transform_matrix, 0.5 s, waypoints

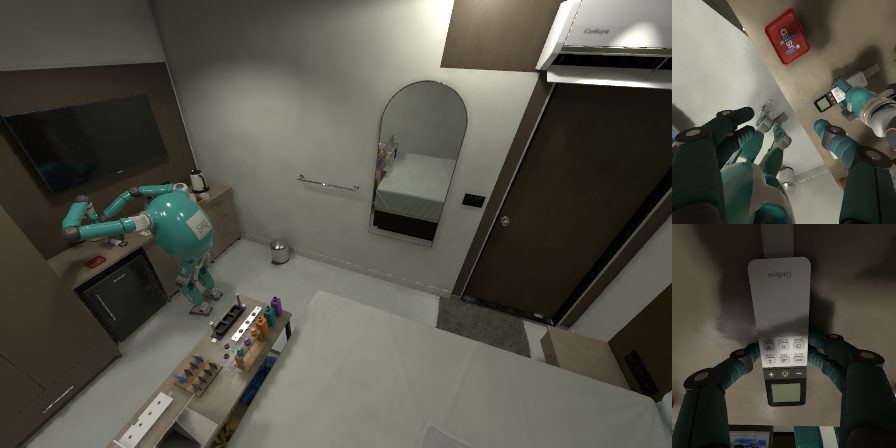R 515 110 18, 0 -1 -100, -11 -99 1, 49, tips 0 -33 146, 12 33 147, -12 32 147. L 399 250 270, 0 0 -100, 70 -71 0, 66, tips 0 42 146, 12 -40 147, -12 -40 147. Base. Camera -1501 1485 1414, 12 -81 -57, -99 -16 2
right matrix: 0.994 -0.110 -0.004 0.515 -0.110 -0.994 -0.006 0.110 -0.003 0.007 -1.000 0.018; gripper: 0.049; thumb: 0.000 -0.033 0.146; index: 0.012 0.033 0.147; middle: -0.012 0.032 0.147
left matrix: 0.714 0.700 -0.002 0.399 0.700 -0.714 -0.003 0.250 -0.003 0.000 -1.000 0.270; gripper: 0.066; thumb: 0.000 0.042 0.146; index: 0.012 -0.040 0.147; middle: -0.012 -0.040 0.147
base: 0.000 0.000 0.000

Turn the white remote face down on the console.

right matrix: 0.994 -0.110 -0.004 0.515 -0.110 -0.994 -0.006 0.110 -0.003 0.006 -1.000 0.021; gripper: 0.029; thumb: 0.000 -0.003 0.136; index: 0.012 0.008 0.140; middle: -0.012 0.008 0.140
left matrix: 0.711 0.703 -0.008 0.400 0.703 -0.711 -0.011 0.249 -0.013 0.002 -1.000 0.270; index: 0.012 -0.041 0.147; middle: -0.012 -0.041 0.147
